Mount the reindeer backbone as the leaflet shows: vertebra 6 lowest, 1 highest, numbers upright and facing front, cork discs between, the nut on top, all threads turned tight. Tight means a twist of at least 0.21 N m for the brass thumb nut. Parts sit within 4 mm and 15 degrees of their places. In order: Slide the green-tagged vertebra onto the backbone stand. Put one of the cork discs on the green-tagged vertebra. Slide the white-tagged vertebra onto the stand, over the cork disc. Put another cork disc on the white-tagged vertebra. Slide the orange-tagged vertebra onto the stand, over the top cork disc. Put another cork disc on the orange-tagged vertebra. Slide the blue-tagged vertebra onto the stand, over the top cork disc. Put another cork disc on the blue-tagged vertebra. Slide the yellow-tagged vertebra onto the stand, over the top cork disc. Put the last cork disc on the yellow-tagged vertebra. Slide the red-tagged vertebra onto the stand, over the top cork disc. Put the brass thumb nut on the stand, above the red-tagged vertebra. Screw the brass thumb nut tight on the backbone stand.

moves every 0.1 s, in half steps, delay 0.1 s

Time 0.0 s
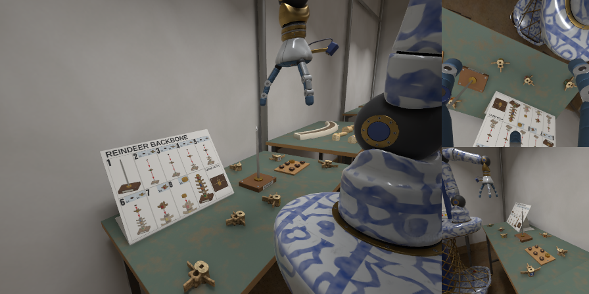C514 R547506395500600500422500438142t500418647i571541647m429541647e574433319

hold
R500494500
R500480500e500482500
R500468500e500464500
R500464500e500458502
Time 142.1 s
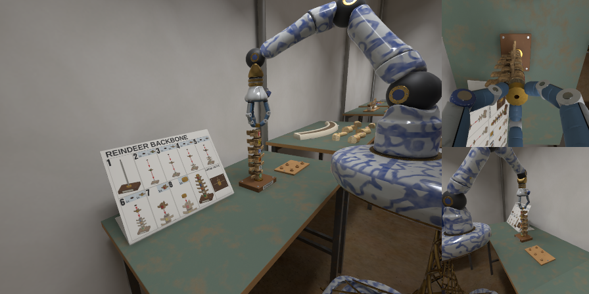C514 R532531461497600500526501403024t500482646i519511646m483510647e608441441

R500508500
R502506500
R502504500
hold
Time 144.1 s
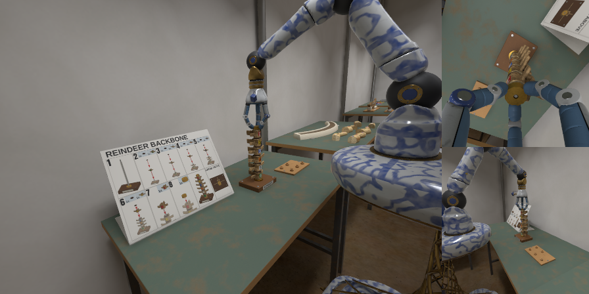C514 R532533461497600500446498584024t500481647i518510646m483509646e599436425

R498500502498610502500
R498500502498610500500
R497500504498610500500i489495495
R497500504498610502500
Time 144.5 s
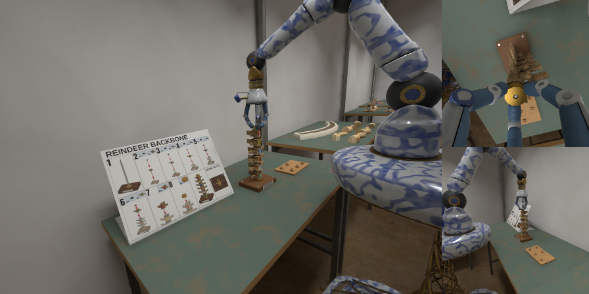C514 R532533460497600500527501596024t500481647i518510646m482509646e596435422

R498500502498610502500
R500500502498610500500
R499500504498608500500
R500500502498608500500i490494496m514493494
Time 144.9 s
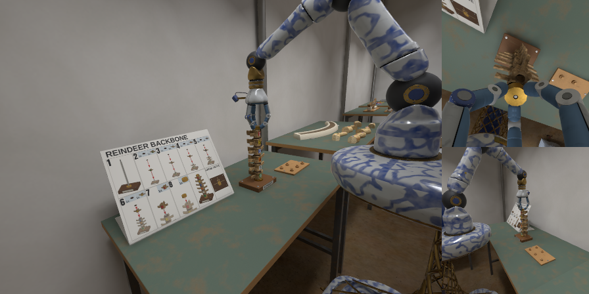C514 R532533461497600500589503545024t500481647i517511646m482509646e594435419

R500500502498610500500
R500500502498610500500
R500500502498602500500
R502500502500564500500
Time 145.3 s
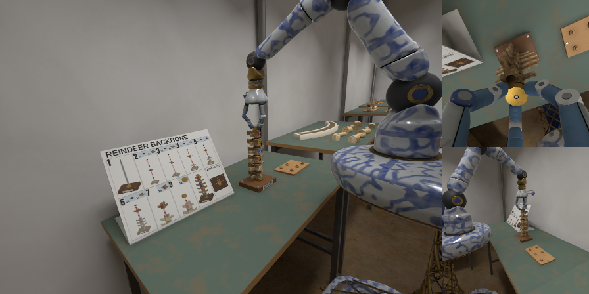C514 R532533461497600500594503466024t500481647i518511646m483510647e592436415

hold
hold
hold
R500502502500488500500t500505498i494497498m507495497
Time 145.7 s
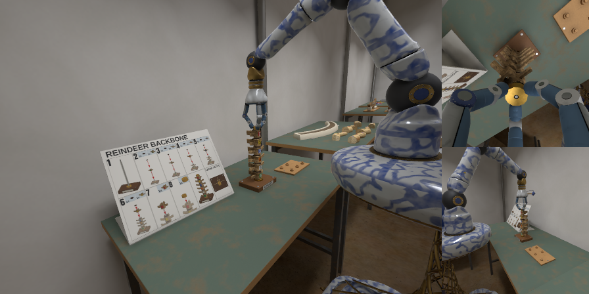C514 R532533461497600500590503457024t500481647i518511646m483510647e592435415

R500502502500472500500t500499500i499500500m501500500
R502500502502438500500i501500500m499501500
R502502500502406500500t500498500i502500500
R500502500502392498500t500498500i503500500m499502500
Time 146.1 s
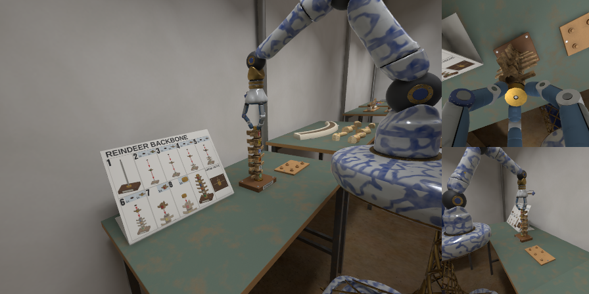C514 R532533461497600500600503500028t500479647i519512647m480511647e593435417

R500500500502390498500t500498500i503501500
R500500500502390500500t500497500m497502500
R502500502502392500500i501500500m498502499
R500500500504392501500t500497500m499501500e515500521
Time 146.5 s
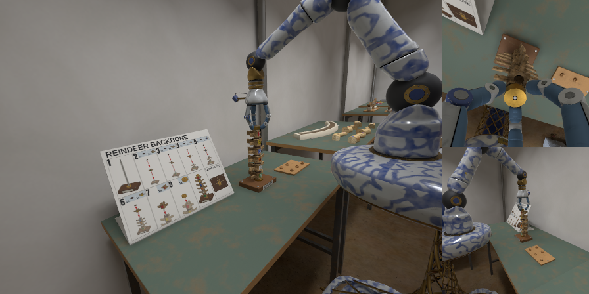C514 R532533461497600500567502574034t500476647i522512647m478513647e595435420

R500500500504390501500
R500500500502390500500t500499499
R500500500502390500500i500501500
R500500500502390500500m500500499
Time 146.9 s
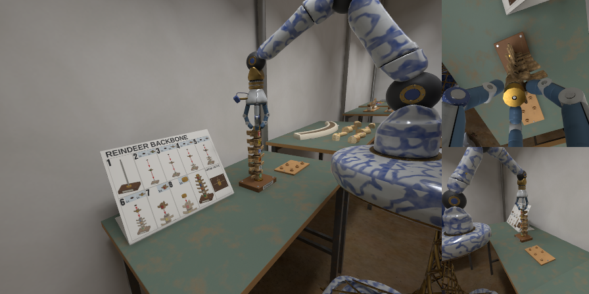C514 R532533461496600500491499600035t500474647i522512647m478513647e598436424

R502500500502390498500
R500500502502392498500
R500500500502392500500
R500500500502392500500
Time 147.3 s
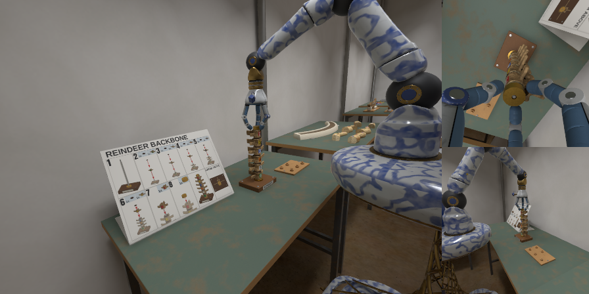C514 R532533461497600500420497560035t500474646i522513647m478513646e600436427

R500500500504392501500
R500500500504390501500
R502500500502390498500
R502500500502392498500
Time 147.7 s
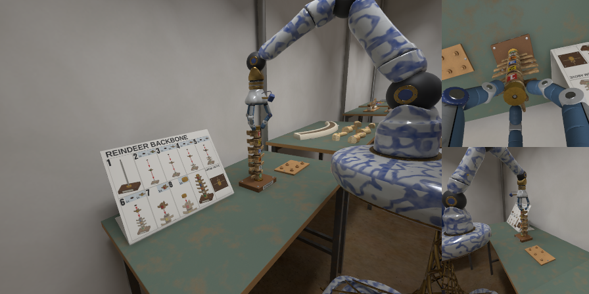C514 R532533461497600500402497481035t500474646i522513647m478513646e602437431

R500500500502390500500
R500500500502390500500e514508527
R500500500504392499500
R500500500504392501500
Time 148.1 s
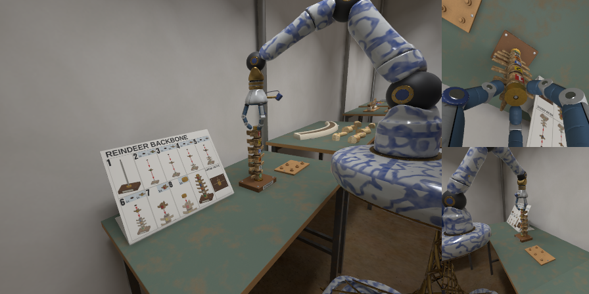C514 R532533461497600500447499415035t500474646i522513647m478513646e605439436

R500500500502390500500
R500500500502392498500
R500500500502392500500
R500500500502390500500e517518533
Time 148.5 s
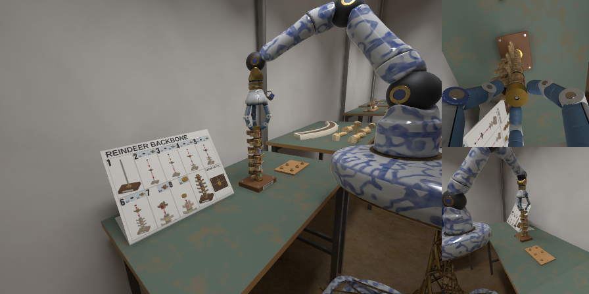C514 R532533461497600500528501404035t500474646i522513647m478513646e607441442

R500500500504390501500
R500500500504392501500
R500500500502400500500
R500500500500436500500
